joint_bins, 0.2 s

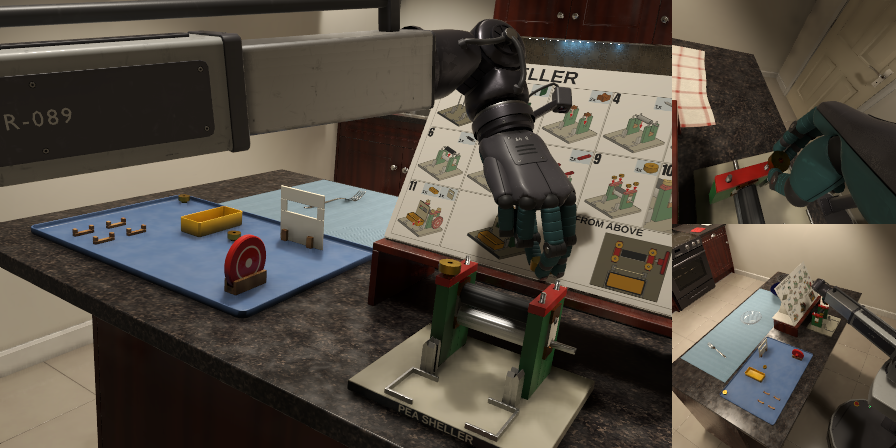R joints 12 97 186 -38 -101 108, 677 -257 173, 15 -8 -99, -55 -84 -2, 17, tips 15 33 121, 23 65 123, 7 64 123, -8 29 69, -17 28 63. Torso joints 702. Base. Camera 88 -548 381, 67 69 -29, 73 -68 7

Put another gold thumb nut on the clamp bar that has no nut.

130 126 128 128 131 128 7 128 128 128 128 128 128 128 128 128 128 128 128 128 128 128 128 128 128 128
